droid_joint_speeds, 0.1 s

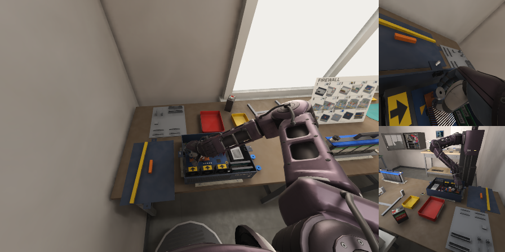R joints 84 41 -129 111 19 -39 85, 454 -100 58, -1 -1 -100, 87 49 -1, 27, tips 13 19 104, 20 59 105, 5 59 105, -9 34 50, -19 34 45. Torso joints 756. Base. Head -12 48. Camera 128 -19 656, 65 -14 -74, -21 -98 0

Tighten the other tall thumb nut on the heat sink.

[0.04, -0.01, -0.05, -0.05, 0.07, 0.19, -0.20, 0.67, 0.000, 0.000, 0.000, 0.000, 0.000, 0.000, 0.000, 0.000, 0.000, 0.000, 0.000, 0.000, 0.005, -0.004, 0.015, 0.001, 0.000, 0.000, 0.00, 0.00, 0.00]
